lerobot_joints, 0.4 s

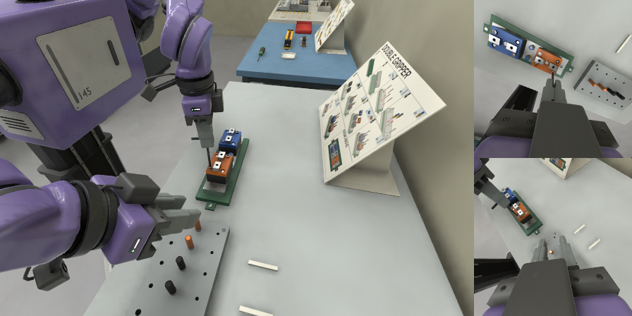R joints 151 95 32 126 -49 -67 -17, 449 -249 188, 33 63 -71, 88 -47 -1, 26. L joints 142 -4 51 101 -20 -64 103, 407 -48 162, 6 1 -100, 30 -95 0, 4. Torso joints 772. Base. Camera 580 -408 471, -20 71 -68, 96 27 0
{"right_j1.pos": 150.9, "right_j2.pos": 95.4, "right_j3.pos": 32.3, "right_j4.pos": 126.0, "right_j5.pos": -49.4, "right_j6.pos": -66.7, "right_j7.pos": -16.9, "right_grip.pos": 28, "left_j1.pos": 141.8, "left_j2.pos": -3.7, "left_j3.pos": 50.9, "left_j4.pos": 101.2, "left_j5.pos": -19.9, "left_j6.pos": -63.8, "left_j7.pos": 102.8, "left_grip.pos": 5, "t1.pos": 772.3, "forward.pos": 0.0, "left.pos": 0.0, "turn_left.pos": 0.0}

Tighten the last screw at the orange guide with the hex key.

{"right_j1.pos": 150.9, "right_j2.pos": 95.3, "right_j3.pos": 32.4, "right_j4.pos": 125.9, "right_j5.pos": -49.3, "right_j6.pos": -66.8, "right_j7.pos": -16.8, "right_grip.pos": 28, "left_j1.pos": 127.7, "left_j2.pos": 7.1, "left_j3.pos": 62.3, "left_j4.pos": 102.0, "left_j5.pos": -35.2, "left_j6.pos": -73.8, "left_j7.pos": 52.6, "left_grip.pos": 0, "t1.pos": 771.4, "forward.pos": 0.0, "left.pos": -0.1, "turn_left.pos": 0.0}
